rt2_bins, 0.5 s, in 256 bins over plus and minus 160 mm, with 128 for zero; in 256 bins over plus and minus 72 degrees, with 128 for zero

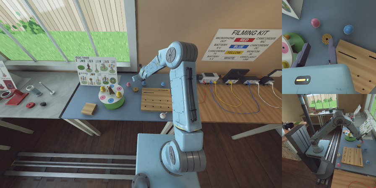R 654 229 174, 51 33 -80, 50 -86 -4, 52. Base. Head 2 53. Camera 14 187 777, 61 2 -80, 4 -100 0

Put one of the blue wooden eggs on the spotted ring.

0 178 78 78 123 131 101 69 128 128 128 128 128
